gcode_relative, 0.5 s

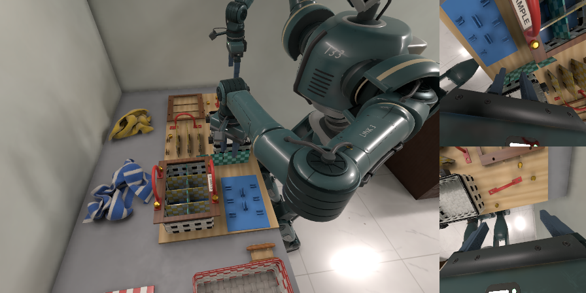R 297 -292 206, 0 0 -100, 0 -100 0, 110. L 381 100 134, 0 0 -100, 73 -68 0, 30. Base. Camera 474 541 614, -10 -69 -72, -99 14 0

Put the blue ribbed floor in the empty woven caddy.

T2 G91 G1 X-13.8 Y41.2 Z-32.3 A0.0 B0.4 C19.5 S30.1
